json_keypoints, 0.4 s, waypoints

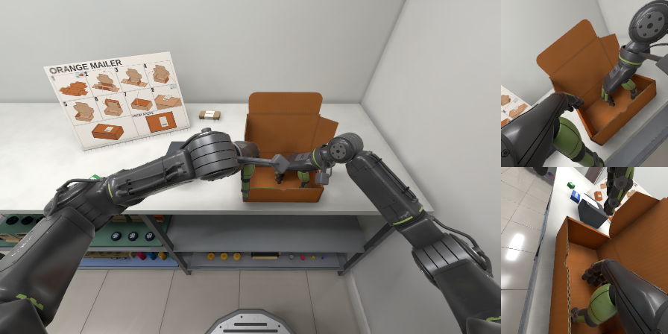R 509 -130 817, 0 1 -100, 51 86 1, 58, tips 16 12 124, 21 84 125, 4 84 125, -13 85 122, -28 87 109. L 445 -1 939, 10 -11 -99, -97 21 -12, 96, tips 15 13 122, 21 -107 124, 4 -107 125, -13 -108 121, -28 -104 102. Base. Head 0 47. Camera 100 0 1338, 68 0 -73, 0 -100 0
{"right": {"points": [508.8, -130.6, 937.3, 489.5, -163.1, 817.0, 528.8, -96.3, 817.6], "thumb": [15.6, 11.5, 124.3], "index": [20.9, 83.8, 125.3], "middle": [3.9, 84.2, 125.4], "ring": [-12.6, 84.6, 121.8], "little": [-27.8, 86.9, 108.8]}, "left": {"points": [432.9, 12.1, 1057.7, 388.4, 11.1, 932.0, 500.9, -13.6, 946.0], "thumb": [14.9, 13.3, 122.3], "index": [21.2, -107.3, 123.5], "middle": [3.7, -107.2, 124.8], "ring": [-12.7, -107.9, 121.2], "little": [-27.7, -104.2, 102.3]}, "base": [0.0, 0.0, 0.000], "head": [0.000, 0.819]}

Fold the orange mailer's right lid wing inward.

{"right": {"points": [506.0, -135.4, 988.1, 476.3, -184.8, 867.9, 535.0, -84.7, 868.3], "thumb": [15.2, -13.9, 121.7], "index": [21.0, 105.6, 123.9], "middle": [3.9, 110.1, 123.8], "ring": [-12.6, 105.2, 120.9], "little": [-27.1, 103.7, 103.0]}, "left": {"points": [433.5, 11.6, 1056.8, 401.9, 7.2, 932.4, 490.6, -10.9, 944.0], "thumb": [15.0, -5.3, 125.0], "index": [21.2, -88.5, 125.4], "middle": [3.8, -89.2, 125.6], "ring": [-12.6, -89.0, 121.3], "little": [-27.5, -90.9, 108.6]}}
